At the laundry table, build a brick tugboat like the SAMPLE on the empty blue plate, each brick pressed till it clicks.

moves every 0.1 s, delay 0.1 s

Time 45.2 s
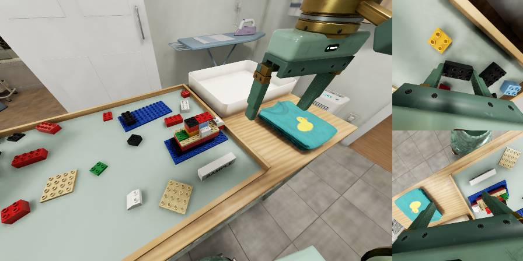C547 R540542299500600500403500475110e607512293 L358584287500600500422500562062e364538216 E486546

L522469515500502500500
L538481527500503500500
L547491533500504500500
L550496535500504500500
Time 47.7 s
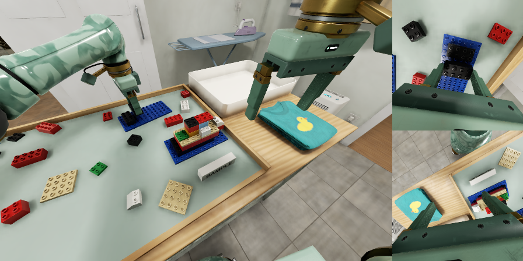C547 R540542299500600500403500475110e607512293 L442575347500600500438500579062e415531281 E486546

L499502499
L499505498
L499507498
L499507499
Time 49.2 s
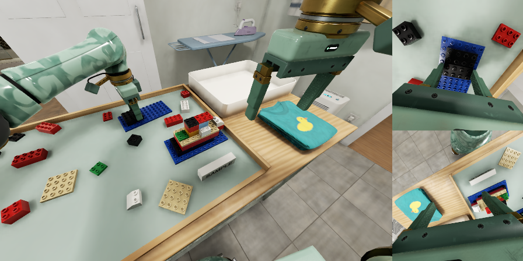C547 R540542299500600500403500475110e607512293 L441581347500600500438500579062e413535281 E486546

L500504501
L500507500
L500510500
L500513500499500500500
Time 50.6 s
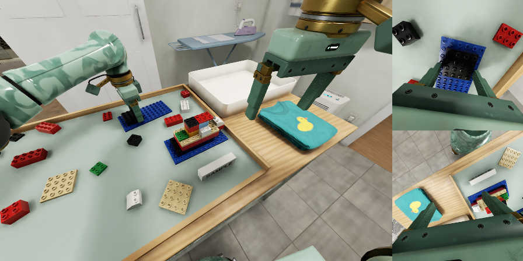C547 R540542299500600500403500475110e607512293 L441582346500600500438500579074e412535281 E486546

L495483499500503500500
L489471497500506500500
L470476492500511500500
L452488489500516500500
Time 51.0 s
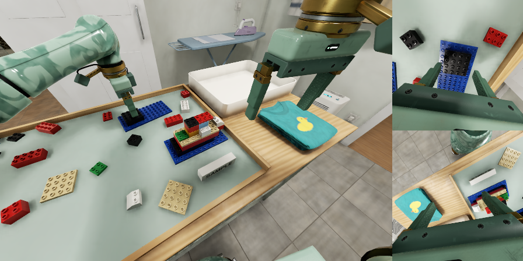C547 R540542299500600500403500475110e607512293 L437574346500600500444500583074e411532280 E486546

L443496487500519500500
L443499487500519500472
L444499486500519500500
L443499486500519500500
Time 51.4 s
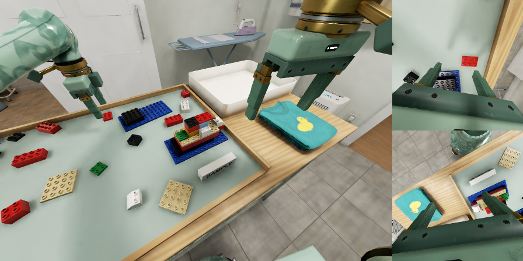C547 R540542299500600500403500475110e607512293 L409572339501600501473500596046e394534271 E486546

L442499487500518500500
L442499487500518501500
L443500487500519501500
L445501487500519501500
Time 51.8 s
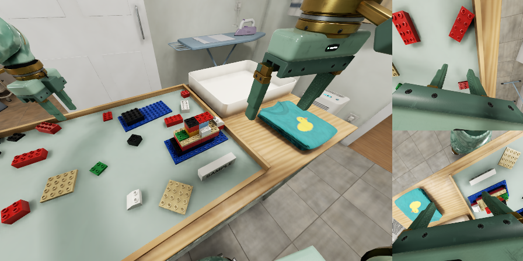C547 R540542299500600500403500475110e607512293 L384572334501600500502500600046e387537264 E486546

L452506488500517501500
L463511491500514500500
L479510495500508500500
L494508499
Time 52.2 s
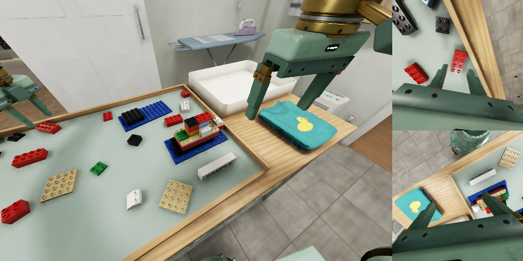C547 R540542299500600500403500475110e607512293 L368575330502600500521500598046e385538262 E486546

hold
L501502500
hold
hold
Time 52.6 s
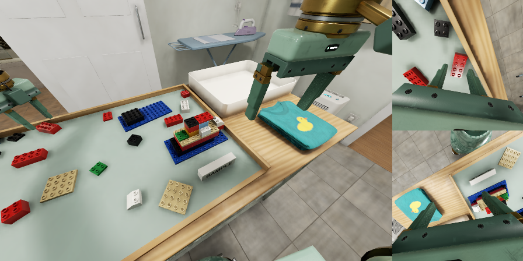C547 R540542299500600500403500475110e607512293 L367577330501600500522500598046e385540262 E486546

hold
L501503500500500501497
L501507500
L501511500
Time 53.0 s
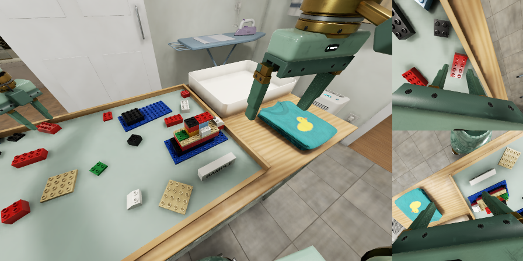C547 R540542299500600500403500475110e607512293 L367578330500600500522500598043e385540262 E486546

L500512499
L500510499
L501508500
L501505500
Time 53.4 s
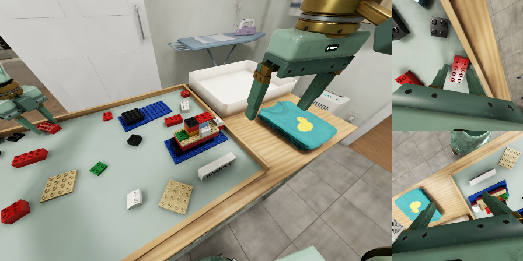C547 R540542299500600500403500475110e607512293 L367583330500600500522500598043e384543261 E486546

L500502500500500500460
L500500499500500500460
L501500499500500500469
hold
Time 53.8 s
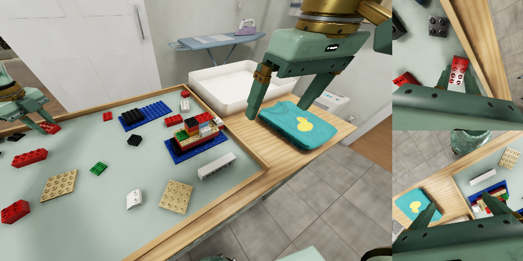C547 R540542299500600500403500475110e607512293 L367584330500600500522500598030e384544261 E486546

L500497500
L501482500
L506467500501502500500
L524468503500508500500
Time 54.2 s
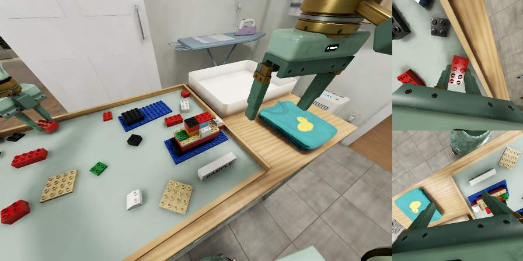C547 R540542299500600500403500475110e607512292 L368579330500600500522500597030e385542262 E486546

L543479508500513500500e506488506
L553489511500515500500
L557494511500515499500
L557496511500515499500
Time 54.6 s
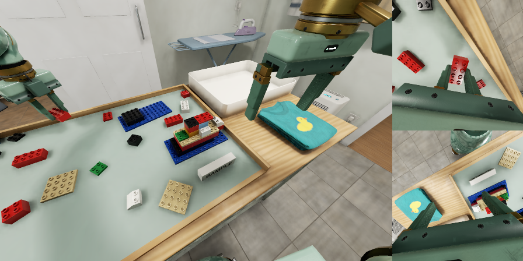C547 R540542299500600500403500475110e607512293 L387571334500600500541500591030e387537264 E486546

L557496511500515499500
L558496511500515500500
L557496511500515500500
L557496511500515499500
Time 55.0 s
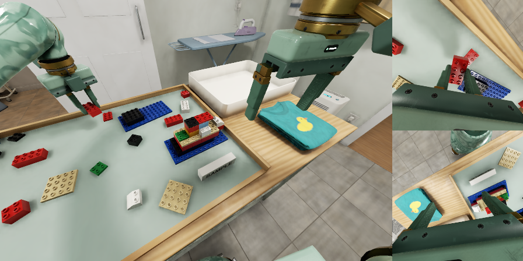C547 R540542299500600500403500475110e607512293 L415570340500600500563500578030e398536273 E486546

L556497510500515499500
L548503509500514500500
L538508507501511500500
L521509504501506499500
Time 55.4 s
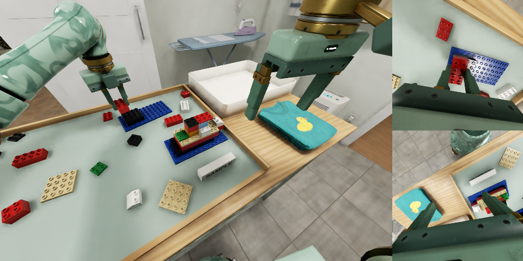C547 R540542299500600500403500475110e607512293 L435570344500600499577500564030e408536279 E486546

L506507501
L499504499500500500500
L499502499
L500501499
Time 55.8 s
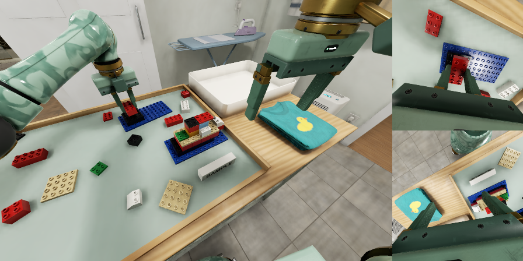C547 R540542299500600500403500475110e607512293 L438573345501600500579500562030e412539281 E486546

hold
hold
L500505499
L500509499
L500508499
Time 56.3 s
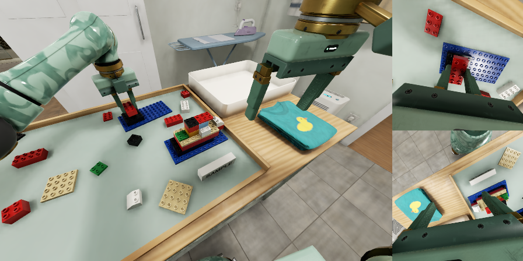C547 R540542299500600500403500475110e607512293 L438574344501600500579500562030e411540281 E486546

L500504500
hold
L500501499
hold
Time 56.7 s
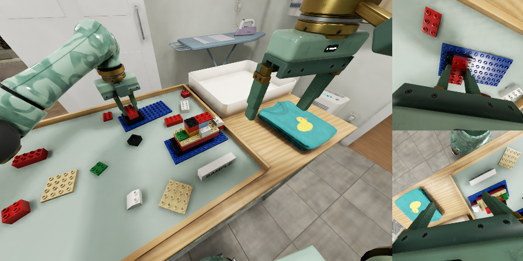C547 R540542299500600500403500475110e607512293 L438577345501600500579500562030e411541280 E486546

hold
hold
L500501499
L500501498
L500502498
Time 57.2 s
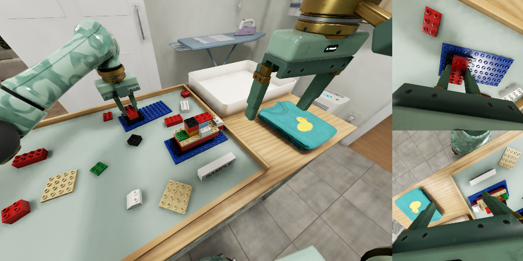C547 R540542299500600500403500475110e607512293 L438577344501600500579500562030e411541280 E486546

hold
L500505499
L500507500499501500500
L500511500
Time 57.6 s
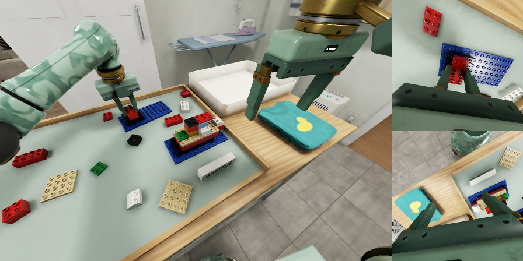C547 R540542299500600500403500475110e607512293 L438577344501600501579499562030e410542280 E486546

L500514500498500500500
L500514500
hold
hold
L500506500499500500500
